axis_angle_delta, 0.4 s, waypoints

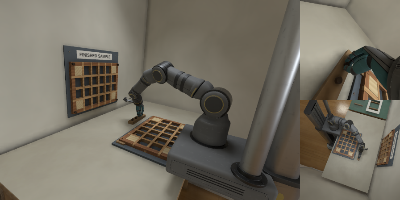R 544 -293 833, 0 0 -100, -3 -100 0, 7, tips 13 31 103, 20 51 105, 5 49 104. Base. Camera 71 606 1236, 39 -88 -27, -90 -43 9

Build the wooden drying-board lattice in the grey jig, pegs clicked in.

position: -3.3 -1.7 4.1; rotation: 0.00 0.03 1.00 0.5; gripper: 0.0; thumb: 0.1 0.9 -0.3; index: -0.1 -0.6 -0.2; middle: 0.0 -0.3 -0.1
base: 0.1 0.0 0.0
